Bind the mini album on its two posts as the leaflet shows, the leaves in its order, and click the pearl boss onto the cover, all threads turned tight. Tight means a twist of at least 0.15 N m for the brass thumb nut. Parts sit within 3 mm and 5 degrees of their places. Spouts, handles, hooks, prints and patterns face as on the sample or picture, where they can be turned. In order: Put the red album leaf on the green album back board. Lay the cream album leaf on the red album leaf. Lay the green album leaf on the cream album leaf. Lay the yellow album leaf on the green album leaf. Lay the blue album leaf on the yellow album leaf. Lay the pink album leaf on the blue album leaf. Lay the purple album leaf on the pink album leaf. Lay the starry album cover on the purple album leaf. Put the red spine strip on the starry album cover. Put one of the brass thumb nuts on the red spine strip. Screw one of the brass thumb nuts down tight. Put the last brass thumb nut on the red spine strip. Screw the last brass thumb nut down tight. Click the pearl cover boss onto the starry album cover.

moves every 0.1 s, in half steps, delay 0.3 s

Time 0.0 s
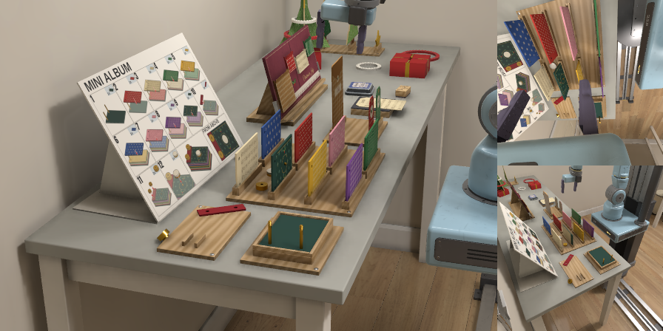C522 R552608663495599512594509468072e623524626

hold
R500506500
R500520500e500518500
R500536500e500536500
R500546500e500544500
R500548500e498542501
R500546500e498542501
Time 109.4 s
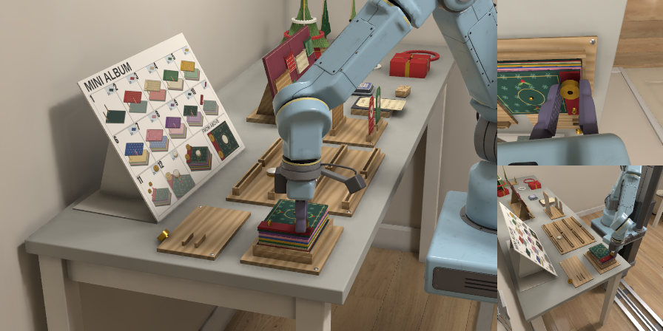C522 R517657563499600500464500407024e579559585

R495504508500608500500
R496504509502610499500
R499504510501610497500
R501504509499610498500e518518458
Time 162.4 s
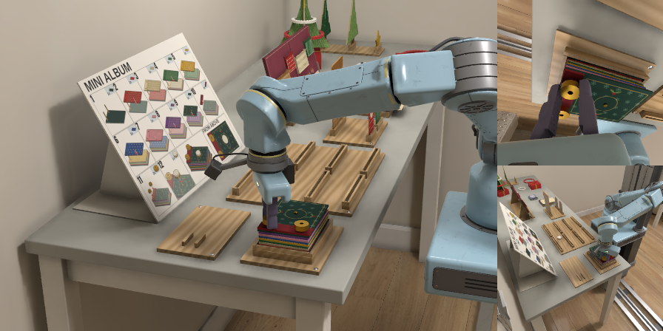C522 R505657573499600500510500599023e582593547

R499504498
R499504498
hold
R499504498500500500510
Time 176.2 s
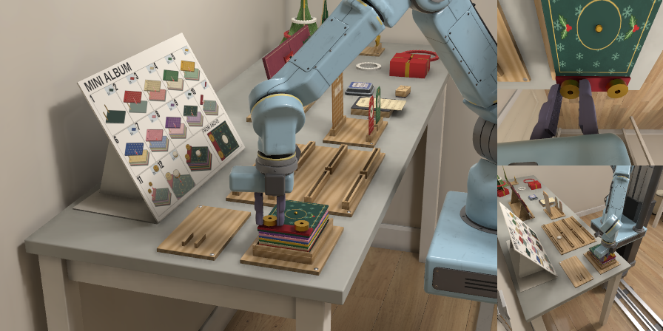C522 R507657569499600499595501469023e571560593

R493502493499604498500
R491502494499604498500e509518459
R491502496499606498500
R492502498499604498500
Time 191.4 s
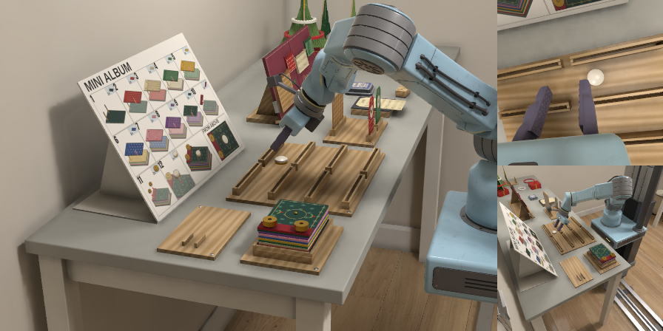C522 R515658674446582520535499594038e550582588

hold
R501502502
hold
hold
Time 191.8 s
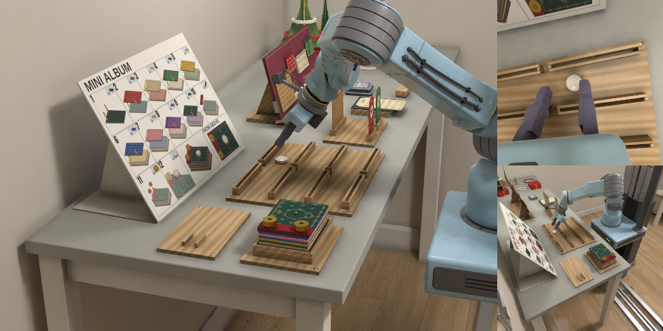C522 R516659679446582520534500594038e547581595

R497514502
R494530502
R492540503
R494544502
R494538502
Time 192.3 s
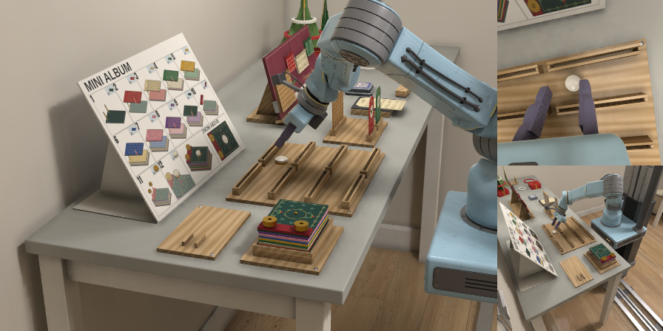C522 R516661679446582520535499594038e545584595

R497524499
hold
R500504500
hold
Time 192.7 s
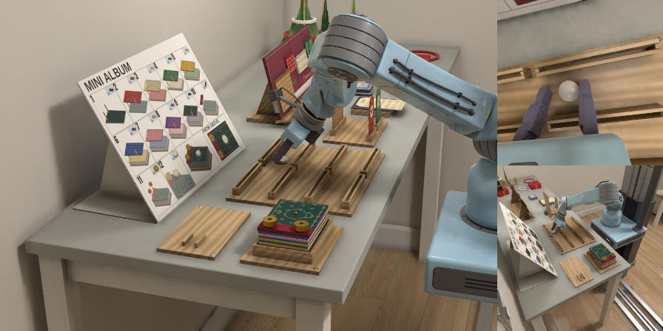C522 R515670679446582520535499594038e541590596

hold
R500500500499500498461
hold
hold
hold
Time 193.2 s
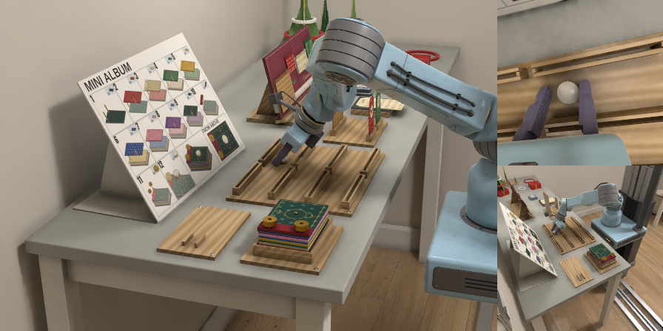C522 R515670679446582520535499594038e540590596

hold
hold
R500492500
R500478500e508490495
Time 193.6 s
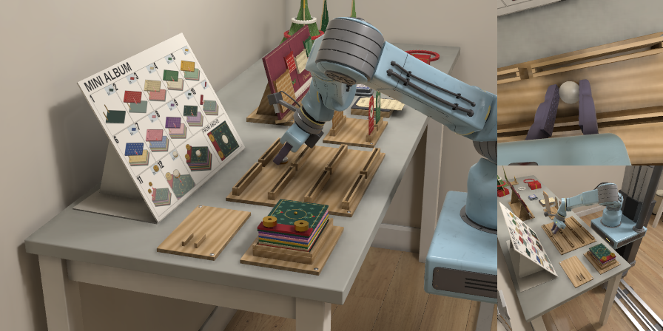C522 R515670679447582520535500594027e540590596

R499464484500496500500
R499458458500488500500
R500460429500480500500
R500466407500476500500
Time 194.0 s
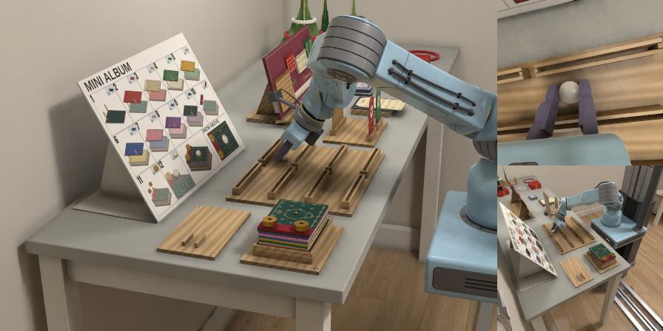C522 R515667679447582520534500594026e543587595

R500474396500474500500
R499478391500474500500
R499482391500476500500e569482434
R501484390498476501500e569490434
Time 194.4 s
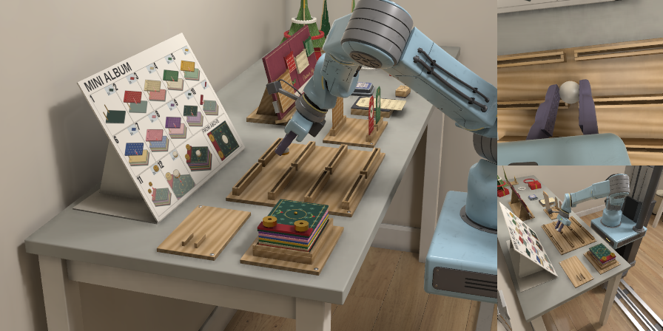C522 R514659662444582511519500598026e556577583

R499488391500476500500e569492441
R498486390500476500500e571492445
R499488391500476500500
R499490391500476500500
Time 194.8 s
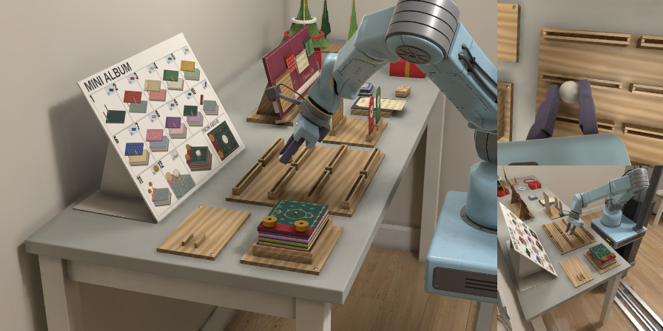C522 R514655635443582499498499600026e572574569

R498492390500476500500
R499496391500476500500
R500498393500474500500
R502502399500472500500
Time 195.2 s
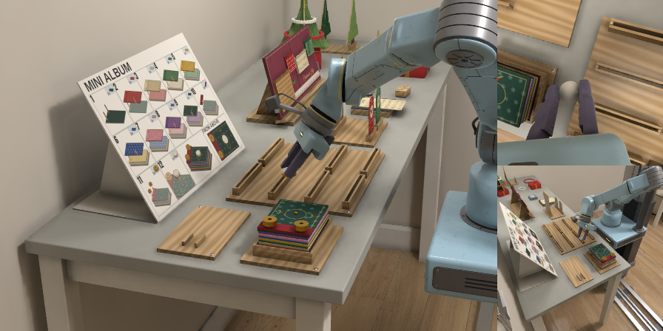C522 R513652611444582490480499598026e587574558

R502504418500476500500
R502504444498484501500e519508488
R501502471497490499500e507506493
R500500488e502502499
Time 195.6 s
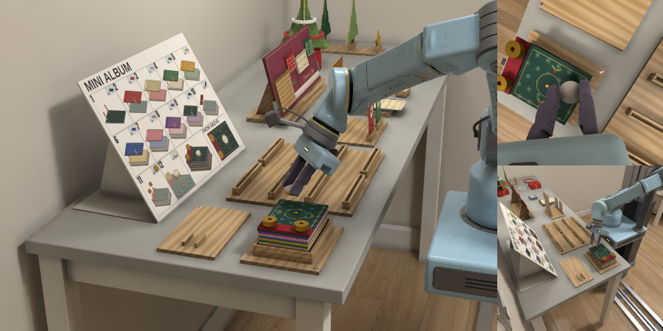C522 R513653591447582480463499593026e597575553

hold
hold
hold
R500508500501500502500
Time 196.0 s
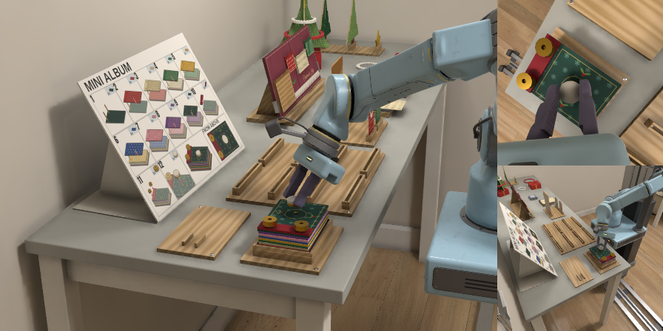C522 R514653586448582476458500591026e599576552

R500516500500500504500
R499518498
R500516500
R500514500
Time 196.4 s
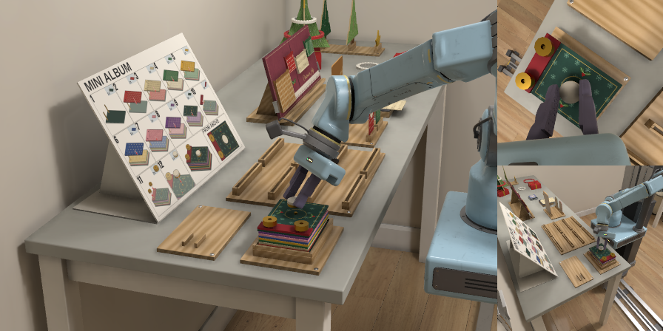C522 R514655586447582476458499591026e598578551

R500512500
hold
hold
hold
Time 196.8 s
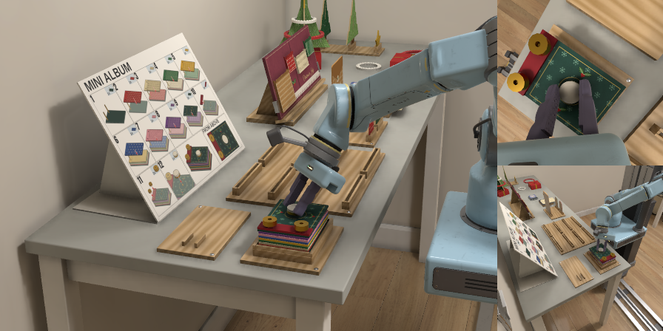C522 R513657585447581476458499591026e597579550

R497510499
R497516499
R494522499
R494520499
R492522498
R492526498
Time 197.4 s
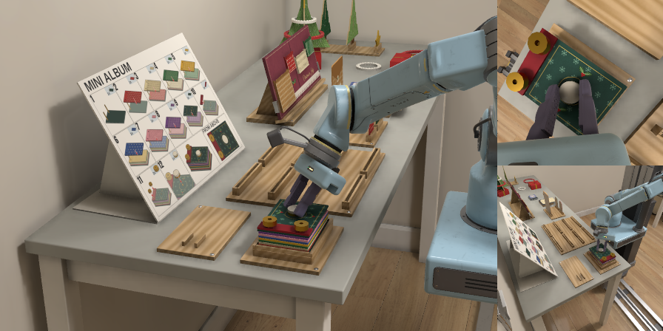C522 R514658585447581476458499591026e596580550

hold
hold
hold
R493518497
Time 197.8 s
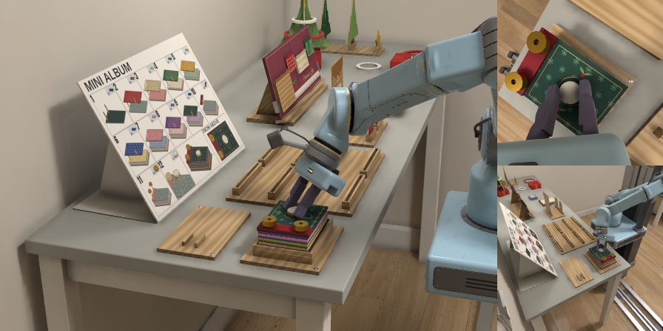C522 R513658585446580474458501591026e595580550

R494512499
R497506499
R498500501
R498494501
R500492500
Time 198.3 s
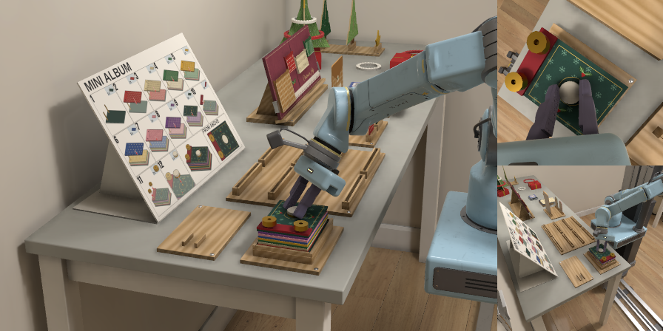C522 R513658585447581475458500591026e596579550

R500492500
hold
hold
R500500500
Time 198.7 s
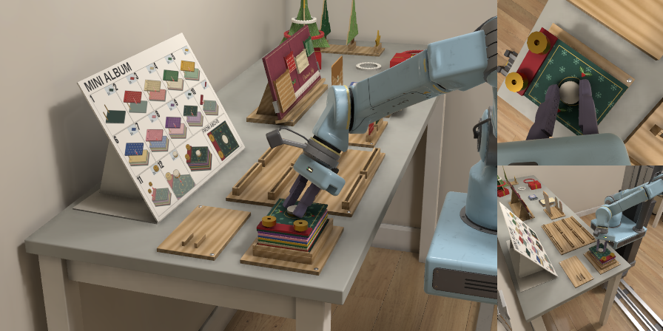C522 R513657585447582477458498591026e597579550

R500504500
R500504500
hold
hold
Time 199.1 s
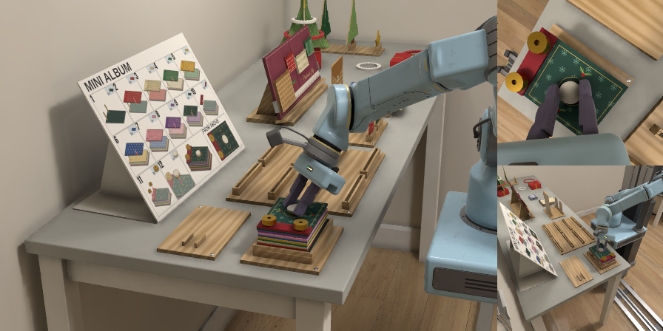C522 R513658585447581477458498591026e597579550

R500500500500500500523
hold
hold
hold
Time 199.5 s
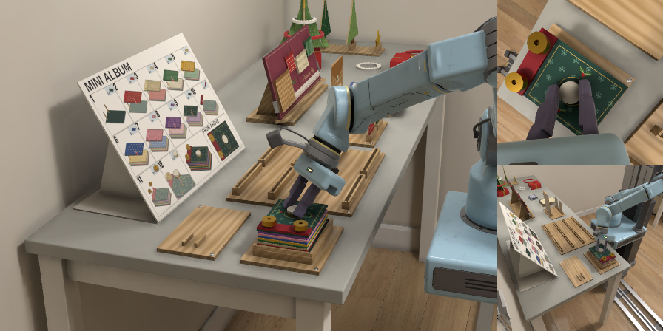C522 R513658585447581476458499591033e596579550

hold
hold
Re500490507
Re498472523
Re498460534
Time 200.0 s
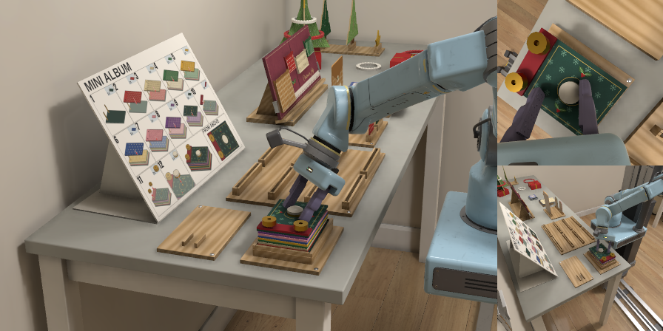C522 R513658585447581476458499591049e596579550

Re498458542
Re499460543
Re498460544
Re495462544
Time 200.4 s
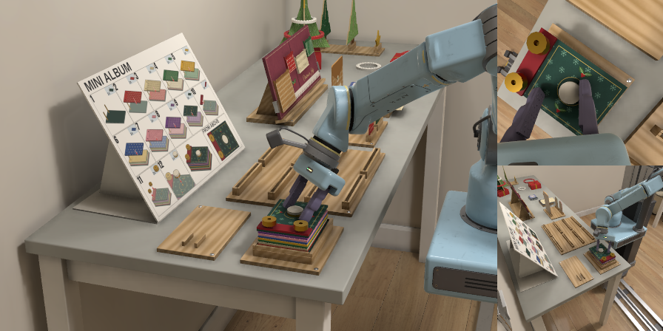C522 R513658585447581477458498591049e596572557

Re495466544
R501492502e500470540
R501480502e509474532
R505462504
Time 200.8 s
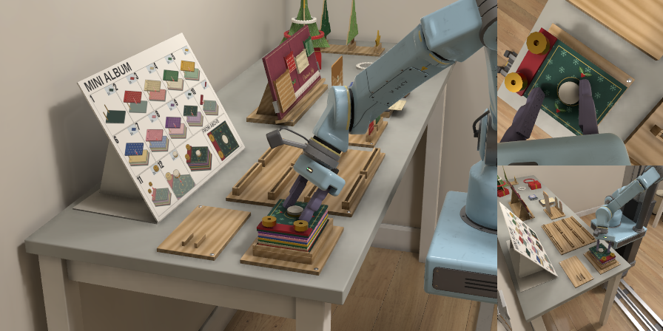C522 R513658585447581477458498591049e595564566

R512444504
R518428505
R521418508
R525416510e569458560
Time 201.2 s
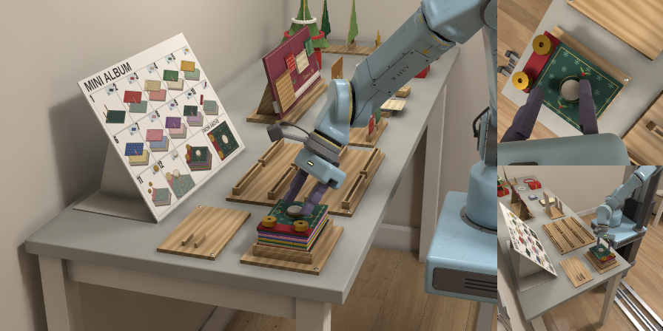C522 R514652586447581477458499591049e601556575

R525426510e564472544
R519442507e550480537
R512462507e532488527
R507480503e517494515
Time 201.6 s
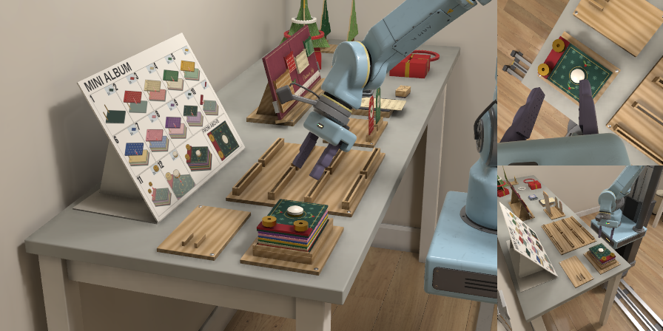C522 R519634588447581476458499591049e615547588

R503492501e506498506
Re502498499
hold
hold
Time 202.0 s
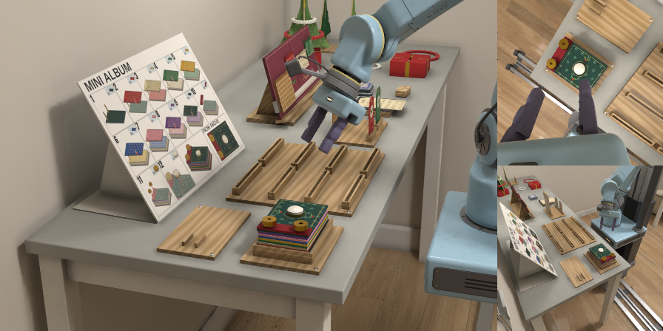C522 R522627589447581476458499591049e620545592

hold
hold
hold
hold
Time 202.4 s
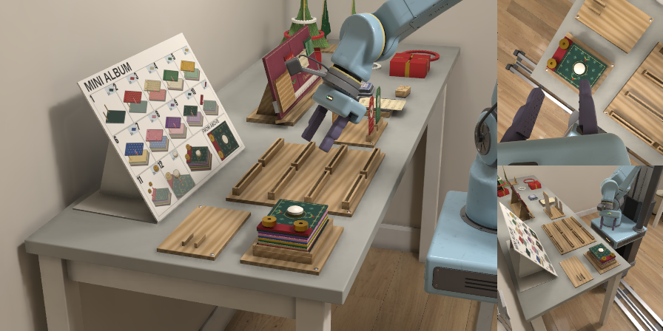C522 R522627589447581476458499591049e619545592

hold
hold
hold
hold
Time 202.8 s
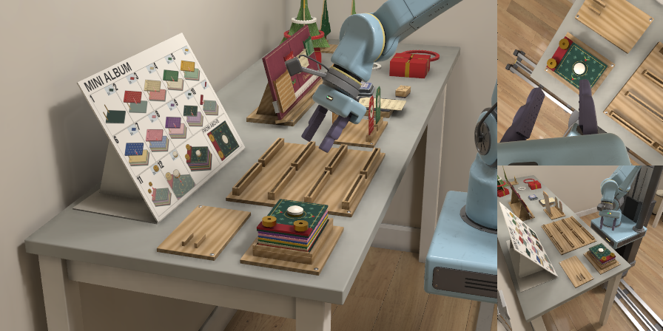C522 R522627589447581476458499591049e619545592

hold
hold
hold
hold
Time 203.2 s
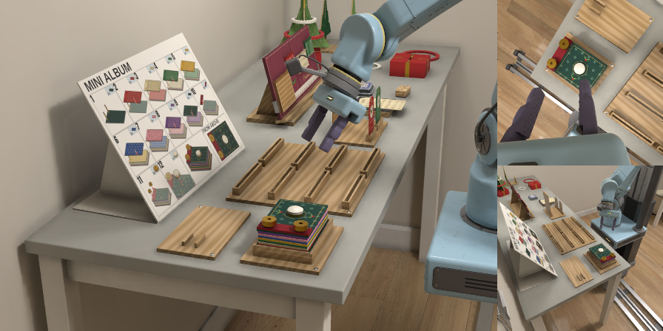C522 R522627589447581476458499591049e619545592

done
